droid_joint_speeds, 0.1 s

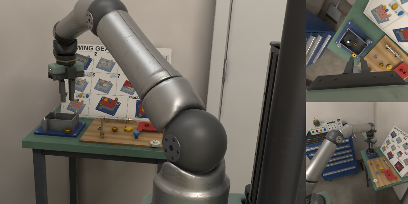R joints 52 55 -8 54 7 71 -9, 427 -566 119, 0 0 -100, -76 -65 0, 20. Torso joints 542. Base. Camera 103 604 502, 2 -95 -31, -100 -4 4

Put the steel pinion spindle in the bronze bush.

[0.09, -0.53, -0.06, 1.10, 0.02, -0.58, -0.07, 0.82, 0.000, 0.000, 0.000, 0.00]
